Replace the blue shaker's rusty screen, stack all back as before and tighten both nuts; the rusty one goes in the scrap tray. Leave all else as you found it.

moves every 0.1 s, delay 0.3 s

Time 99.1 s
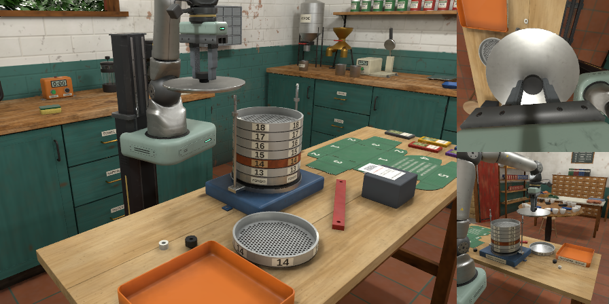C520 R479538481500600500419500558039e451470568

R458535468e499512467
R459538468499501500500
R460540469499502500500
R464542471500502500500
R466545472
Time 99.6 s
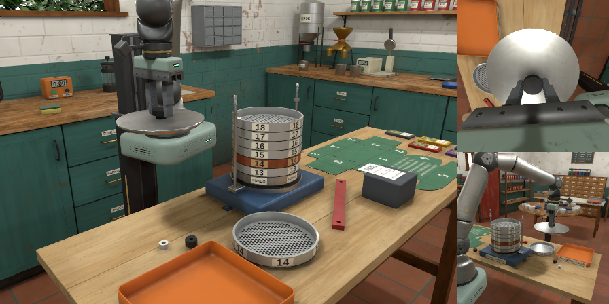C520 R454557462500600500420500560039e452475552

R467547474500501500500
R469549476
R473552478499501500500
R476555480499502500500
R481557484
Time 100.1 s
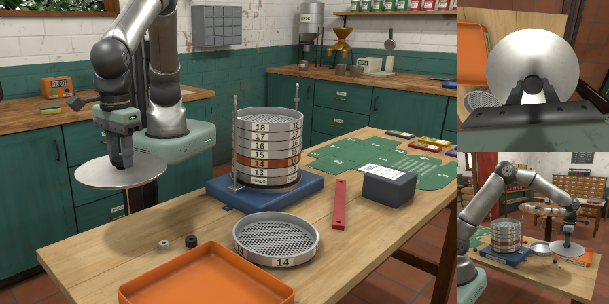C520 R434582447500600501422500563039e449487531

R487556488
R493550493
R498540497
R500528499
R501517500
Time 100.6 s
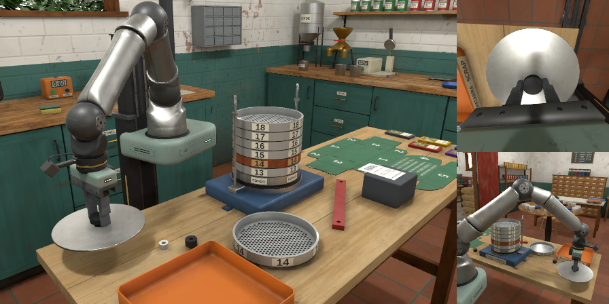C520 R422613438500600500423500564039e444504513

R502508500
hold
hold
hold
R500500500500500500521
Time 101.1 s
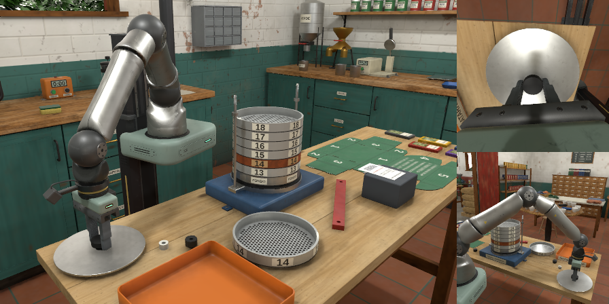C520 R422625438500600500423500564039e443512507

hold
hold
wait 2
R501494500
R501484501
R503469502
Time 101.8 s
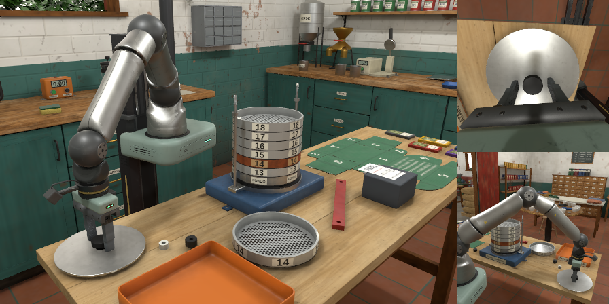C520 R422625438500600500423500564060e443512507

R506457503
R512447506500501500500
R519443510500501500466
R527444514
R531447516501501500500
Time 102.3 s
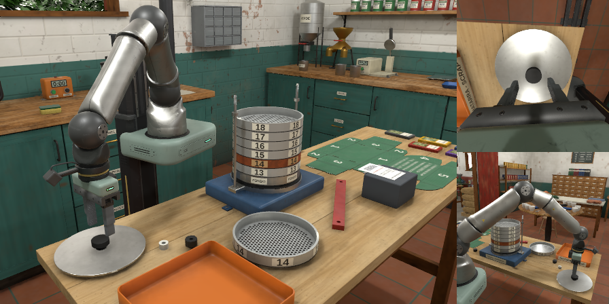C520 R424612438500600500423500564060e444505512

R535450518
R538453520500501500500
R541456521500502500500
R543458522
R545462523501501500500
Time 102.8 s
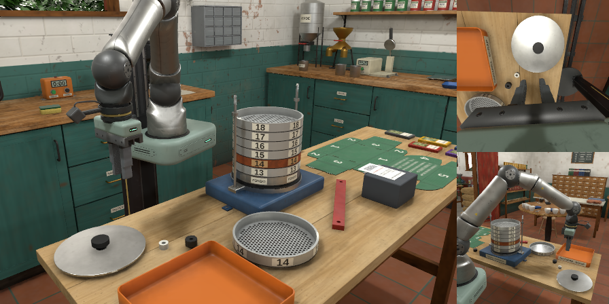C520 R439582446500600500424500565026e451489529

R547464524501502500500
R549466524
R550468525500501500500
R550472526500502500500
R552475527
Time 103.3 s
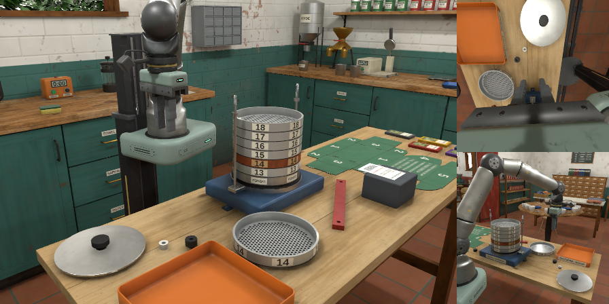C520 R463560459500600500426500568026e457479546

R553478527500501500500
R554481528500502500500
R556485528
R556489528500502499500
R556496529
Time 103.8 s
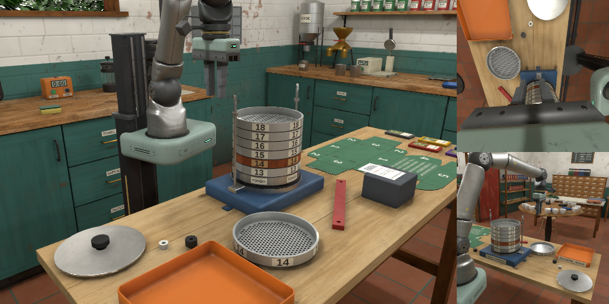C520 R491544473499600500428500570026e461475558

R556504529501502500500
R554516527
R550527525500501500500
R538540520
R526551514500501499500
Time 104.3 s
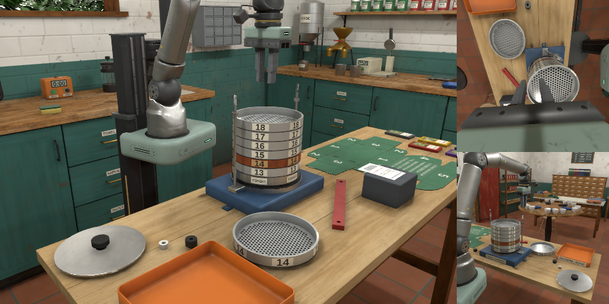C520 R522540489500600500431500572026e469476562

R514551507
R505543503
R501530501e504504493
R500518500
R499508499
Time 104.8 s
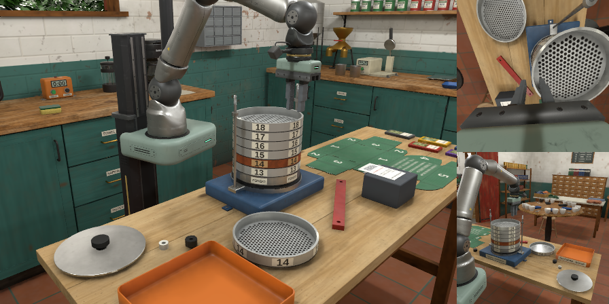C520 R541563498500600500432500574026e480481561

hold
R500500500
R500500500
R500500500500500500474
hold
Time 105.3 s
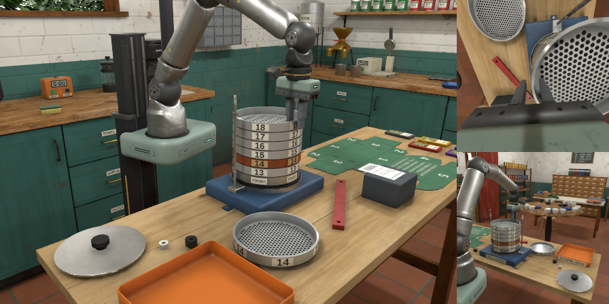C520 R541572498500600500432500574026e481482559

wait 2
R500499500
R500494500
R500485500
R499471500
R500459500
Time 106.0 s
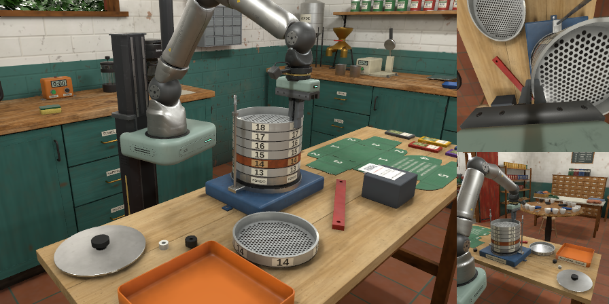C520 R541572498500600500432500574005e481482559

R500451500
R499448500
R496456498
R490466494
R477473485
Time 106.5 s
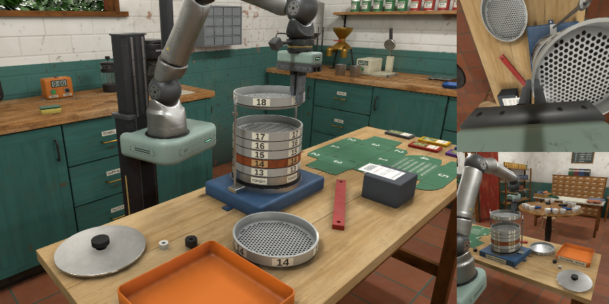C520 R541552498501600500432501574005e478480561

R464477477
R454480470
R448484466
R445490464
R445496464
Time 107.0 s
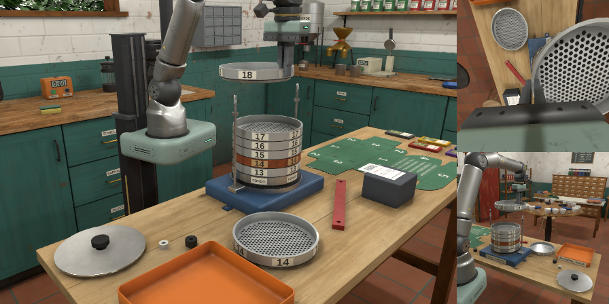C520 R529535490501600499432501573005e472477561

R445505464
R446515465
R450527468
R457538473
R466549479
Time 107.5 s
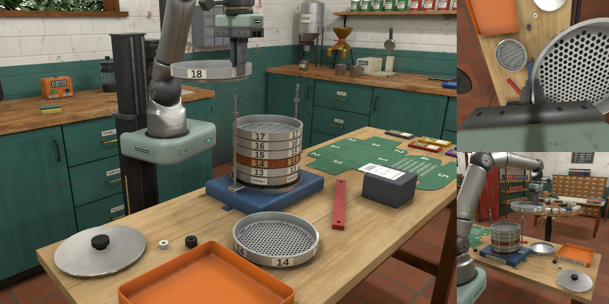C520 R499534471501600499432501573005e464476555

R475557485
R486562491
R493565496
R498565499
R500565501
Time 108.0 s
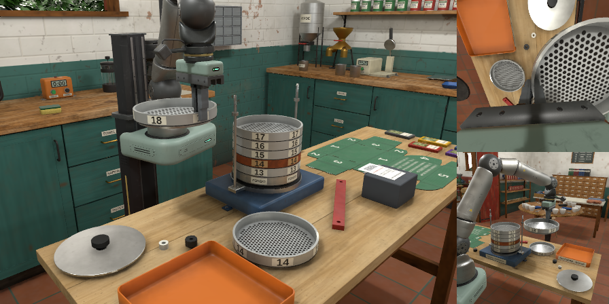C520 R479560458501600499432501573005e462480546

R500566501
R500565501
R500562501
R500558501
R500547502
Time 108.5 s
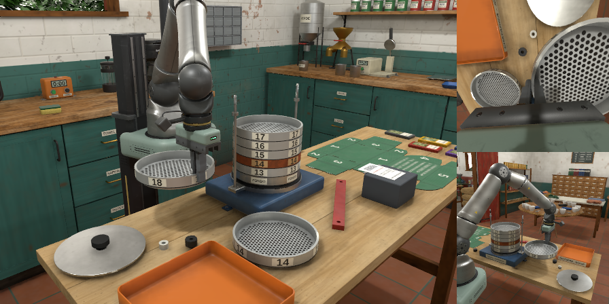C520 R478597457501600499432501573005e467488535

R500534501
R500521501
R500512500
R500505501
R500500500501500501500
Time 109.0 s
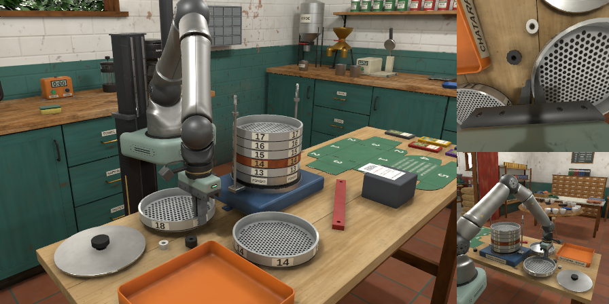C520 R478624457501600499432501574005e471501523

hold
R500499501
R500500501500500500521
hold
hold
hold
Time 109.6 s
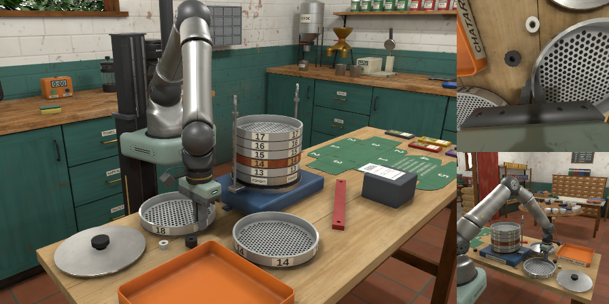C520 R478626458500600500432500574005e472503521

hold
R500494500
R500484500
R500470500
R500457500
R501445501
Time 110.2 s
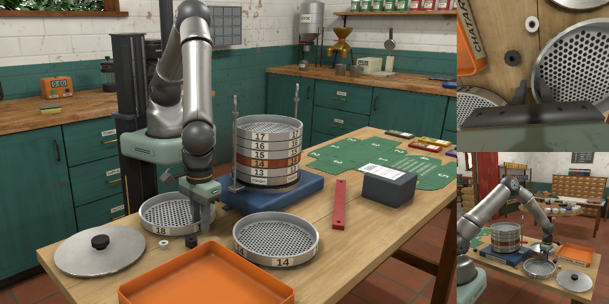C520 R478625458500600500432500574026e472502521

R503439502
R509438506
R515440510
R524444515e495481527
R531450520e497484526
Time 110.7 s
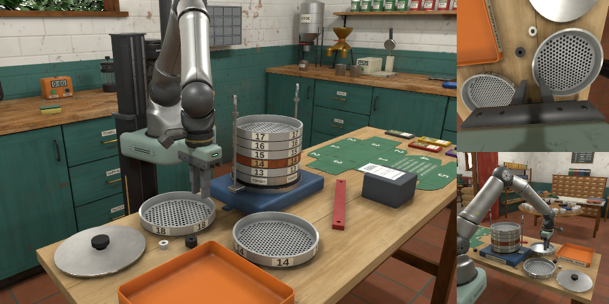C520 R479600458500600499432501573026e469491533

R538458524
R544466529
R548475531
R550482533
R552489534
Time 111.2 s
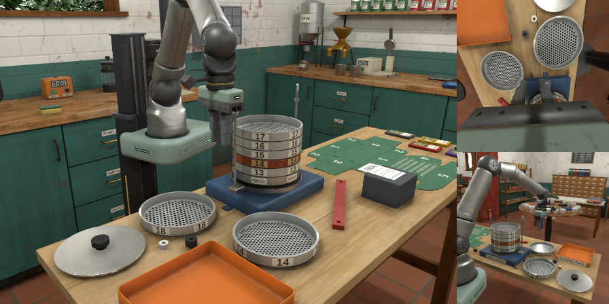C520 R494571467500600499432501574026e467480548

R553496535
R553503535
R550508533
R541513527
R531518520
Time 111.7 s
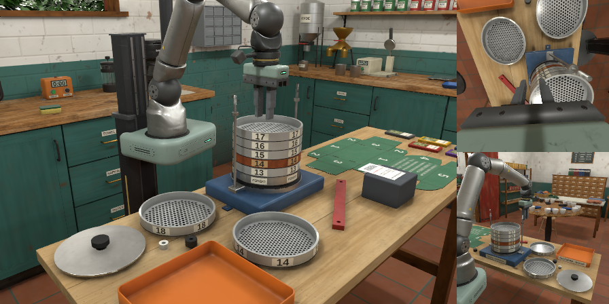C520 R522562486500600499432501574026e473478558

R517526510
R505530503
R500526500
R499518500
R500509499500500500500
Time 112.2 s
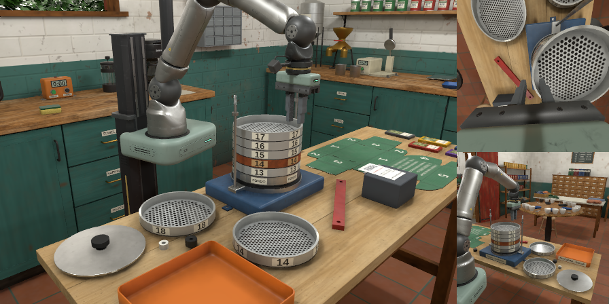C520 R541570499500600500432500574026e482482560

hold
hold
hold
R500500500500500500474
hold
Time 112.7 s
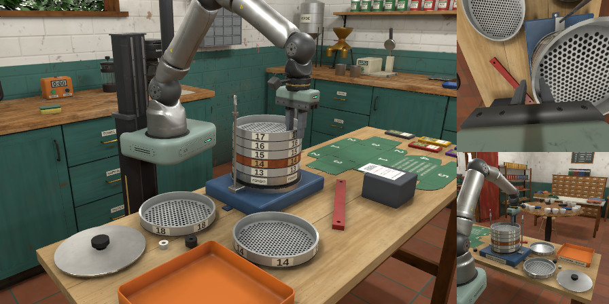C520 R541579498500600500432500574026e484484558

hold
hold
R500496500
R500490500
R499478501
R499465501
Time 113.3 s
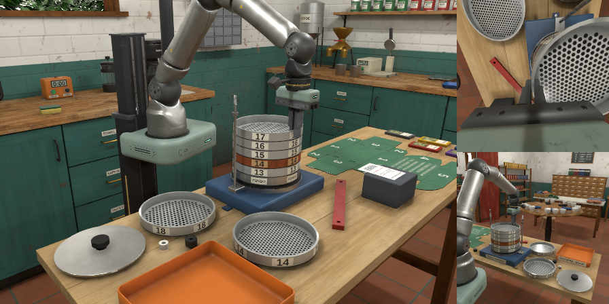C520 R541579498500600500432500574005e484484558

R500450500
R500439500
R500440500
R500448500
R495461497
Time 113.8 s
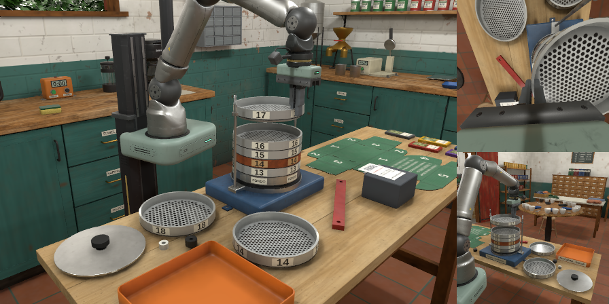C520 R541560498501600499432501574005e480481561

R486473492
R474482484
R461485476
R450487470
R444491466
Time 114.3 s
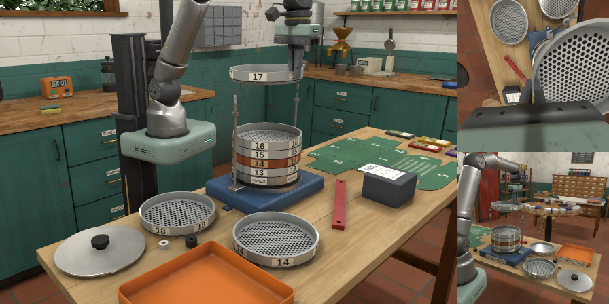C520 R537538496501600499432501574005e476478563

R442497465
R442502465
R443509466
R445519466
R450530469
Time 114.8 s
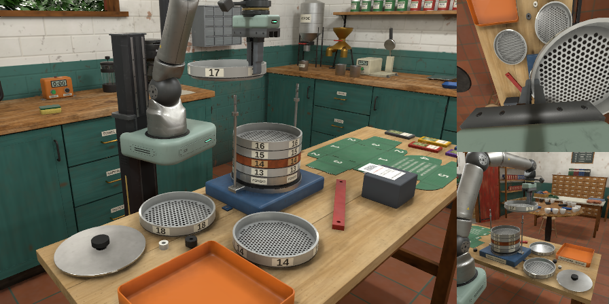C520 R508534478501600499432501573005e466476559

R455540474
R464550479
R475558485
R485564491
R493566497
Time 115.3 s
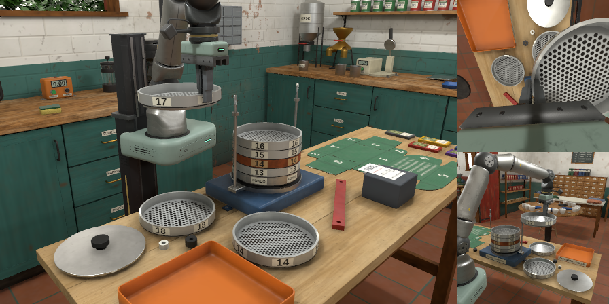C520 R481550462501600499432501573005e462478551

R498566500
R501566501
R501561501
R500551501
R500538502
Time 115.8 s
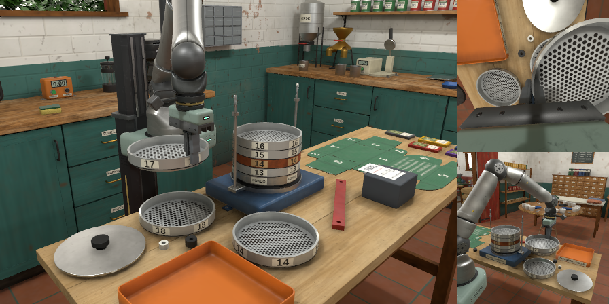C520 R475586458501600499432502574005e465484540

R500524501
R500512501
hold
hold
R500499500502500501500
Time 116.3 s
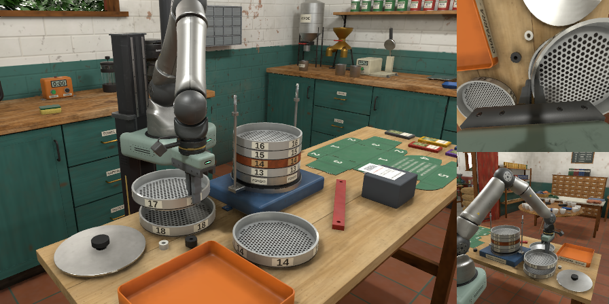C520 R475609458501600499432501574005e469493530

R500499500
hold
R503502500
R509509499
R511515499
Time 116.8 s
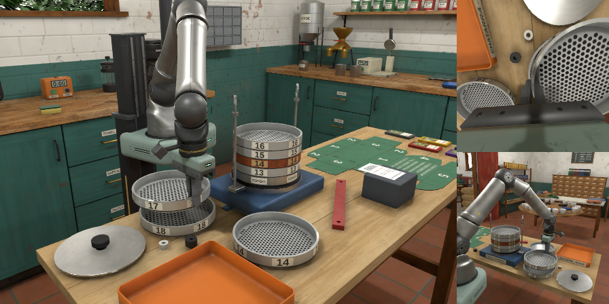C520 R475609458500600500432500574005e469494529

R506519500
R500518500
R499513500501500501500
R499507501
hold
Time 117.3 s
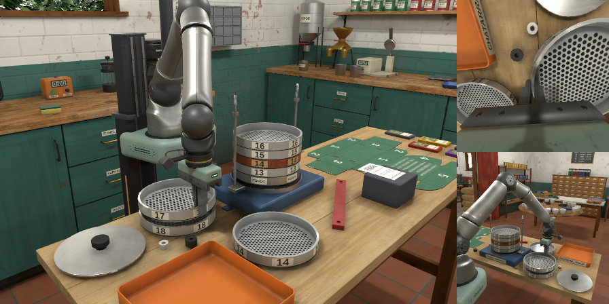C520 R479617458500600500432500574005e472498526

R500500500
hold
hold
R500500501500500500521
hold
hold
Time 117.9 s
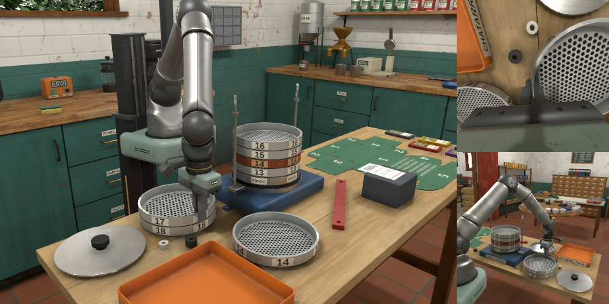C520 R478620458500600500432500574005e473500524

hold
R500497500
R500490500
R500477499e493488508
R500463500
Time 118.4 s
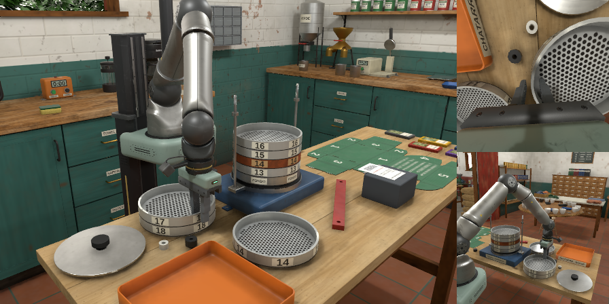C520 R478620458500600500432500574026e473500524

R500451501
R503443502
R507439504
R514440509
R523445515
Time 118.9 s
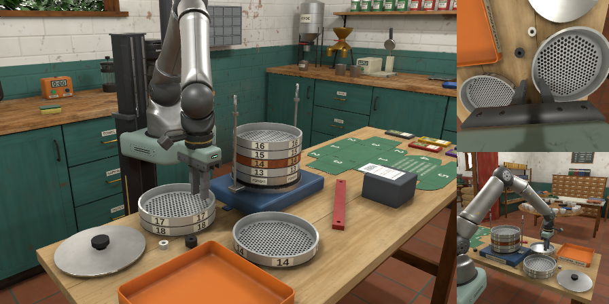C520 R479601458500600500432500574026e469492531

R532452521
R540461526
R547472530
R550483533
R552491534
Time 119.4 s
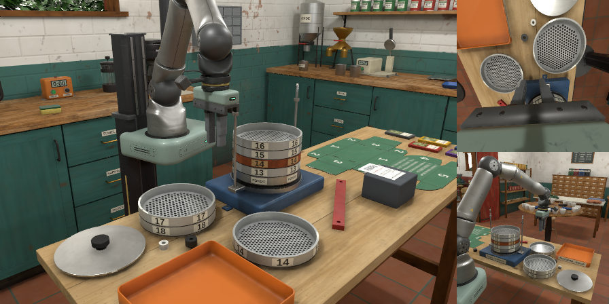C520 R491571466500600500432500574026e467481546

R553498534
R553505534
R552510534
R549514532
R541517526
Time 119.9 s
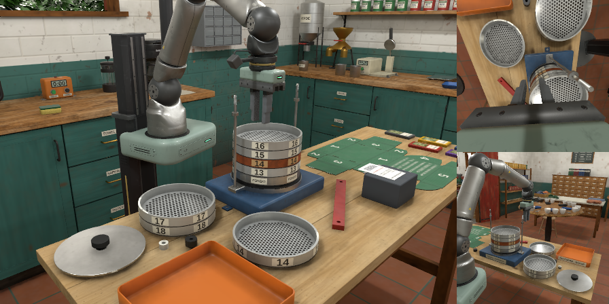C520 R519564484500600500432500574026e473479557

R528519518
R516524511
R506531504
R501531501
R499522500
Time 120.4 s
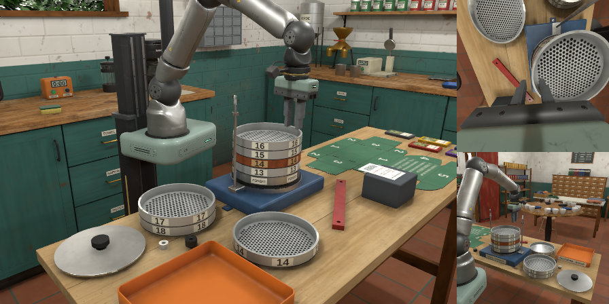C520 R541573498500600500432500574026e483482560

R499513500
hold
hold
hold
R500500500
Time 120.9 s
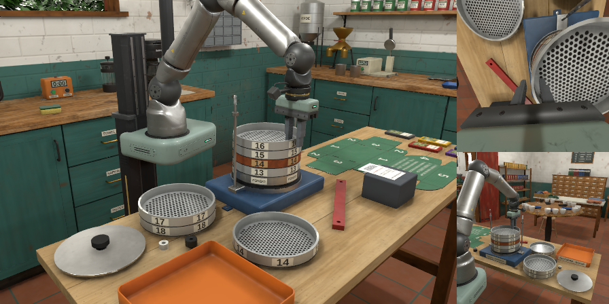C520 R541585499500600500432500574026e487485558

R500500500500500500474
hold
hold
hold
R500499500
R500494500
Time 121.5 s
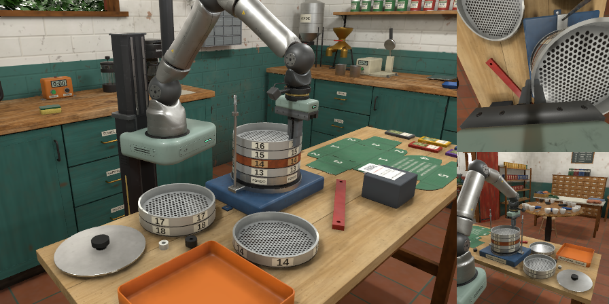C520 R541585499500600500432500574005e487485558

R500486500
R500473501
R500461500
R500448500
R500439500
R499435499
R496436498
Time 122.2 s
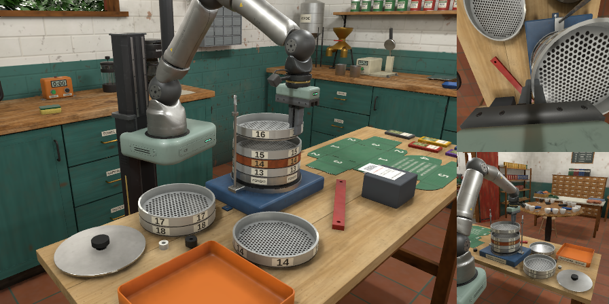C520 R541574499500600500432500574005e484483560

R488441493
R478448487
R466459478
R456472472
R449485469
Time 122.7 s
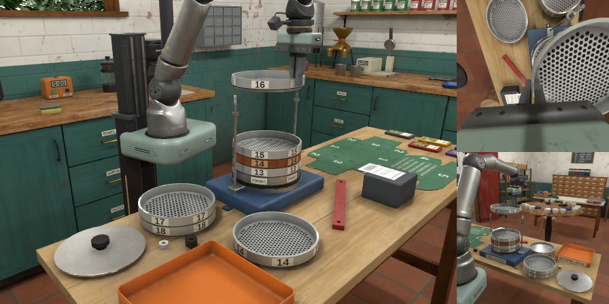C520 R539541497500600500432500574005e477478563

R445497468
R445508467
R447515467
R449523469
R451530471
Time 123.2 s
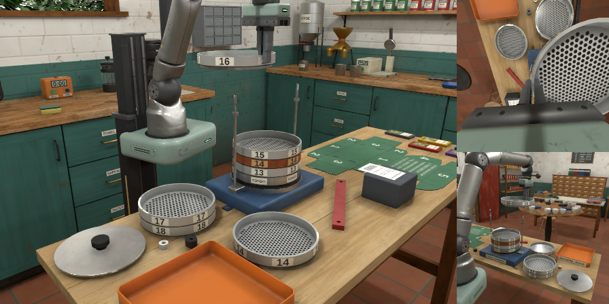C520 R515528482501600500432501573005e468476560

R456537474
R460543476
R467550480
R474556485
R485560492
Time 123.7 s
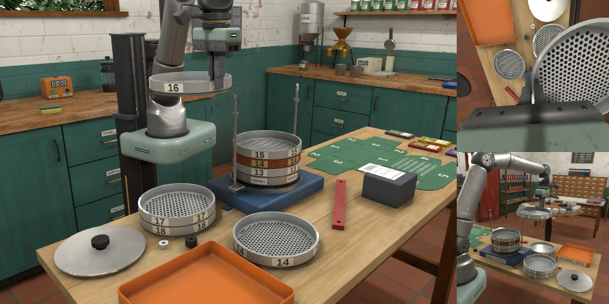C520 R487542465501600499432501573005e463477553

R493562497
R498562499
R500560500
R500552501
R500541502
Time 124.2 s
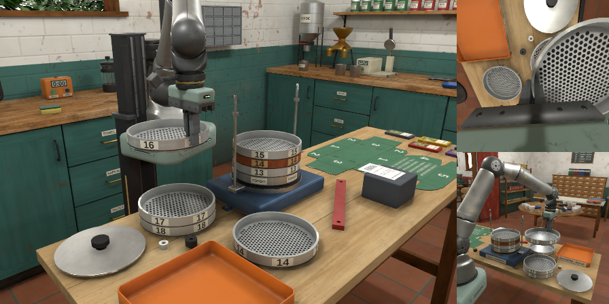C520 R475574458501600499432501574005e464483542

R500528501
R500516501
R500506501
hold
R500499500
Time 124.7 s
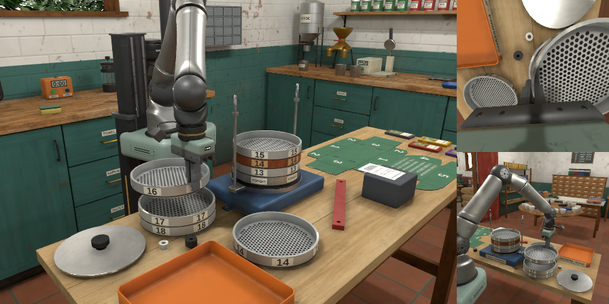C520 R475601458501600499432501574005e469490533

hold
R501500500
R506505500
R510512499
R508518499
R503520500501500501500
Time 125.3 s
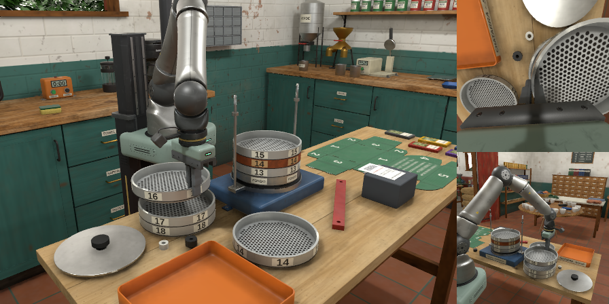C520 R476603458501600499432501574005e469491532

R500517501
R499510500
R499504501
hold
hold
